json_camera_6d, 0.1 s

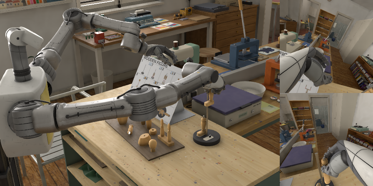R 325 -11 1647, 2 48 88, 99 -11 3, 16, tips 16 34 134, 25 65 136, 7 66 135, -11 47 60. L 160 -157 1818, 69 68 -22, -58 35 -73, 34, tips 14 -25 134, 26 -76 135, 7 -76 135, -11 -43 71. Base. Camera 939, -5 -91 -40
{"right": {"position": [0.325, -0.011, 1.647], "rotation": [-0.115, -0.871, 0.477, 0.993, -0.112, 0.034], "gripper": 0.016, "thumb": [0.016, 0.034, 0.134], "index": [0.025, 0.065, 0.136], "middle": [0.007, 0.066, 0.135], "ring": [-0.011, 0.047, 0.060]}, "left": {"position": [0.160, -0.157, 1.818], "rotation": [0.425, -0.638, -0.642, -0.580, 0.352, -0.734], "gripper": 0.034, "thumb": [0.014, -0.025, 0.134], "index": [0.026, -0.076, 0.135], "middle": [0.007, -0.076, 0.135], "ring": [-0.011, -0.043, 0.071]}, "base": [0.000, 0.000, 0.000]}

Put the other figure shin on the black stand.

{"right": {"position": [0.328, 0.032, 1.666], "rotation": [-0.114, -0.871, 0.477, 0.993, -0.112, 0.034], "gripper": 0.001, "thumb": [0.015, 0.052, 0.128], "index": [0.024, 0.056, 0.132], "middle": [0.007, 0.058, 0.132], "ring": [-0.011, 0.047, 0.060]}, "left": {"position": [0.161, -0.157, 1.818], "rotation": [0.425, -0.638, -0.642, -0.580, 0.353, -0.734], "gripper": 0.034, "thumb": [0.014, -0.025, 0.134], "index": [0.026, -0.076, 0.135], "middle": [0.007, -0.075, 0.135], "ring": [-0.011, -0.044, 0.071]}, "base": [0.000, 0.000, 0.000]}
